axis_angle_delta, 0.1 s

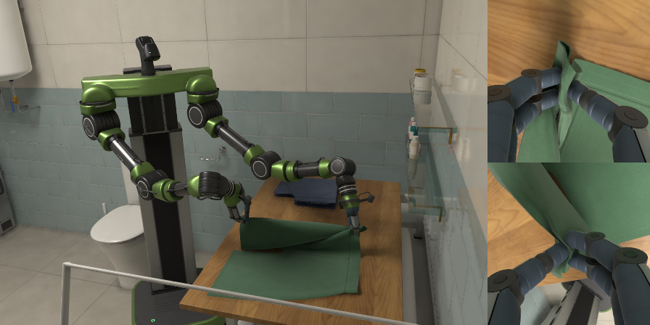R 559 272 166, -12 34 -93, 57 -75 -34, 0, tips 0 -9 144, 12 6 146, -12 5 146. L 683 657 111, 1 21 -98, 95 -30 -5, 1, tips 0 5 145, 12 -14 146, -12 -14 146. Base. Camera 1908 -27 909, -91 21 -35, 24 97 -5

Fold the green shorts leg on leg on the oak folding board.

right position: 2.3 -1.4 -0.5; rotation: 0.93 -0.30 -0.22 2.2; thumb: 0.0 2.6 -1.6; index: 0.0 -2.1 -1.2; middle: 0.0 -2.0 -1.1
left position: 1.1 -0.6 0.6; rotation: 0.54 0.30 -0.79 2.5; gripper: 0.0; thumb: 0.0 -2.6 -1.7; index: 0.0 2.0 -0.9; middle: 0.0 2.0 -1.0
base: 0.0 0.0 0.0
